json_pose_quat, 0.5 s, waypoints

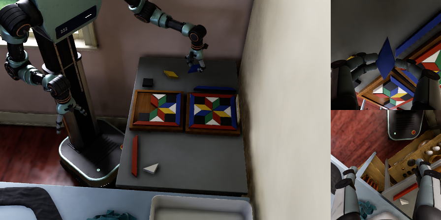R 262 -243 169, 0 0 -100, 0 100 0, 126, tips 0 -75 146, 12 74 147, -12 74 147. L 456 467 115, 1 1 -100, 98 -20 1, 33, tips 0 27 130, 12 -23 130, -12 -25 130. Base. Camera 1254 -724 1402, -43 50 -75, 77 64 -1
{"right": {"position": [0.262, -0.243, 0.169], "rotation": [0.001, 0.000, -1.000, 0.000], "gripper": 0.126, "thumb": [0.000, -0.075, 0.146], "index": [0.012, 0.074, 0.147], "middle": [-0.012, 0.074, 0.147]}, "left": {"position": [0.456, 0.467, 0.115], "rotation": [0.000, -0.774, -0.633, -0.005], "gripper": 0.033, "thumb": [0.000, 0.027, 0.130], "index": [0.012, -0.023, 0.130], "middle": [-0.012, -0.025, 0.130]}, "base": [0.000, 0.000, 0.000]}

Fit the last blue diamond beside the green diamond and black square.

{"left": {"position": [0.420, 0.361, 0.060], "rotation": [0.001, -0.833, -0.554, -0.001], "gripper": 0.019, "thumb": [0.000, 0.024, 0.128], "index": [0.012, -0.021, 0.130], "middle": [-0.012, -0.020, 0.129]}}
